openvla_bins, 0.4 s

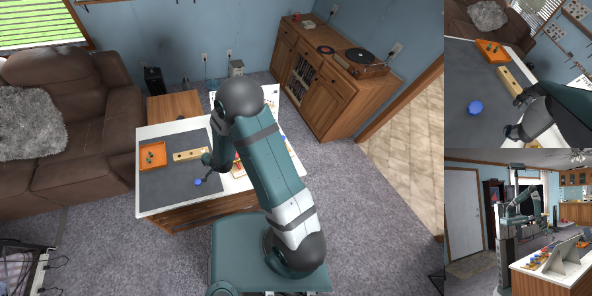R -67 100 904, 0 55 83, -52 -71 48, 42, tips 15 19 124, 24 75 125, 6 76 125. Base. Head 0 56. Camera 1744, 0 -56 -83

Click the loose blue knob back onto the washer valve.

88 161 137 129 113 106 132 128 126 128 128 131 128 128 130 128 128 128 128 128 128
